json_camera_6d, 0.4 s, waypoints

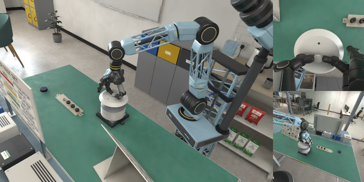R -133 26 1094, -11 82 56, -74 -44 50, 22, tips 0 -25 158, 30 98 175, 0 20 159, -30 94 176. Base. Camera 826, 12 -81 -57
{"arm": {"position": [-0.133, 0.026, 1.094], "rotation": [-0.662, 0.359, -0.659, -0.742, -0.441, 0.505], "gripper": 0.022, "thumb": [0.000, -0.025, 0.158], "index": [0.030, 0.098, 0.175], "middle": [0.000, 0.020, 0.159], "ring": [-0.030, 0.094, 0.176]}, "base": [0.000, 0.000, 0.000]}

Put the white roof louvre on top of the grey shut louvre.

{"arm": {"position": [-0.134, 0.033, 1.099], "rotation": [-0.661, 0.356, -0.660, -0.744, -0.421, 0.519], "gripper": 0.007, "thumb": [0.000, -0.018, 0.155], "index": [0.030, 0.098, 0.175], "middle": [0.000, 0.010, 0.155], "ring": [-0.030, 0.094, 0.176]}, "base": [0.000, 0.000, 0.000]}
